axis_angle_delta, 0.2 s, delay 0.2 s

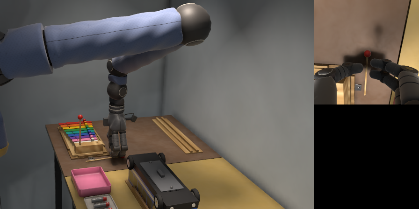R 603 -190 24, 0 0 -100, -47 -88 0, 16, tips 0 -20 158, 15 18 160, -15 18 160. Base. Camera -456 -1258 719, 74 60 -31, 65 -76 6

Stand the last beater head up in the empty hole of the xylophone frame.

position: -0.1 0.0 -1.7; rotation: 0.21 -0.26 -0.94 0.2; gripper: 0.7; thumb: 0.0 0.4 0.0; index: 0.0 -0.5 0.0; middle: 0.0 -0.5 0.0
base: 0.0 0.0 0.0
